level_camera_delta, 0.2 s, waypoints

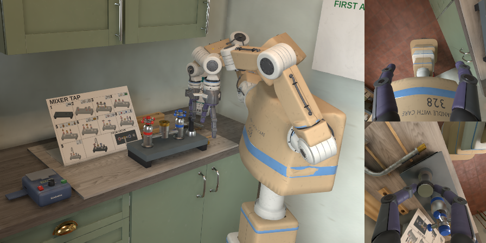R 86 692 1897, -1 100 -1, 15 -1 -99, 31, tips 0 -24 146, 0 24 146. L 127 558 1430, 0 100 0, -22 0 97, 126, tips 0 75 146, 0 -74 147. Base. Camera 864, 2 35 93, 100 -6 0

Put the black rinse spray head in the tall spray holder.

R500500500500500500499t500498500i500501500 L500500500500500500500 B500500500
